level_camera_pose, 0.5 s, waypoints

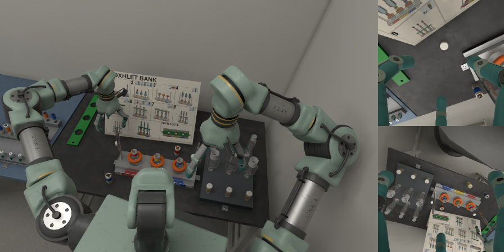R 121 577 415, -1 100 0, -95 -1 31, 142, tips 0 -82 147, 71 41 147, -71 41 147. L -243 856 762, -1 100 0, 99 1 -12, 87, tips 0 52 146, 45 -26 146, -45 -26 146. Base. Camera 1008, 8 74 67, 99 -10 0
R530644354499600500405499531142t500500500i500500500m500500500 L439714441499600500599501488087t500500500i500500500m500500500 B500500500

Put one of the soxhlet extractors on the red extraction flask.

R528644355500600500405500531142 L437715441500600500599500489087 B509613497
